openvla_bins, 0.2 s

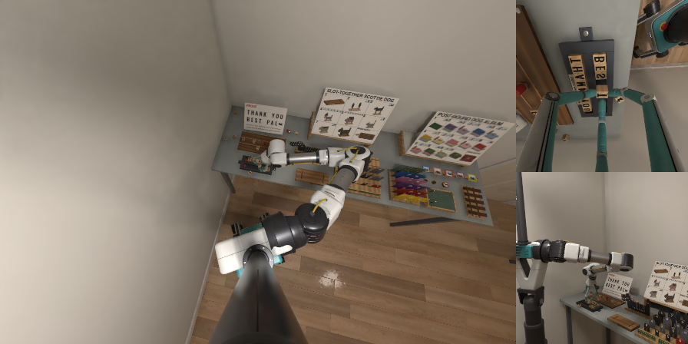R 7 -45 1170, -32 27 91, -68 60 -42, 18, tips 0 -18 199, 16 10 200, -8 5 197. Base. Camera 1144, 0 -36 -93

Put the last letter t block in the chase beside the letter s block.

128 128 129 128 128 128 4 128 128 128 128 128 128 128 128 128 128 128 128
